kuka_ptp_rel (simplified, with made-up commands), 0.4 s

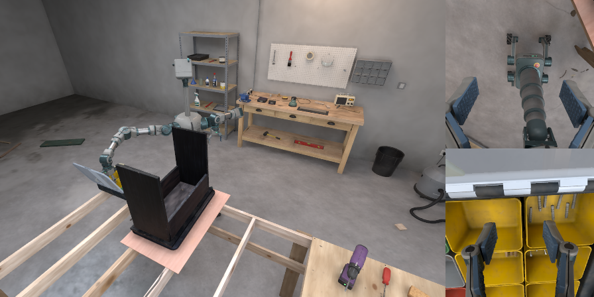R joints 26 100 -39 69 -77 77 -158, 302 -756 913, -2 -4 -100, -76 -65 4, 58. L joints 127 30 -95 98 -60 98 -112, 442 97 1152, 0 0 -100, 0 -100 0, 96. Torso joints 321. Base. Camera 1926 -496 2076, -78 35 -52, 41 91 0

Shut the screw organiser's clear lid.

R: PTP_REL {A1 1.80, A2 0.16, A3 10.41, A4 -5.31, A5 1.02, A6 9.05, A7 10.06}
L: PTP_REL {A1 -0.02, A2 -0.11, A3 -0.01, A4 -0.10, A5 -0.01, A6 0.01, A7 -0.01}
